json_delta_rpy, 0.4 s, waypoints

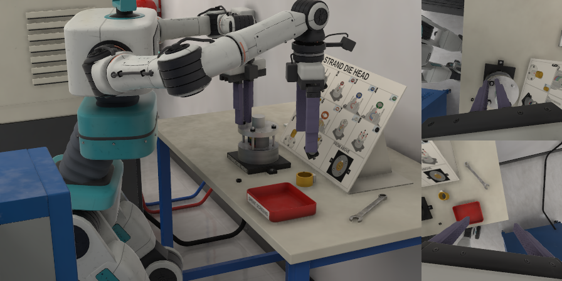R 479 -345 225, 0 0 -100, 0 -100 0, 128. L 373 109 125, 0 0 -100, 80 59 0, 19. Base. Camera 255 -1767 706, 1 95 -32, 100 -2 -2

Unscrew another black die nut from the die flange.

{"right": {"position": {"x": 0.1, "y": 0.1, "z": 0.1}}, "left": {"position": {"x": -0.3, "y": 0.0, "z": -0.3}, "rotation": {"roll": 0.0, "pitch": 0.0, "yaw": -11.2}, "grip": 0.00}, "base": {"forward": -0.3, "left": 0.0, "turn_left": 0.0}}
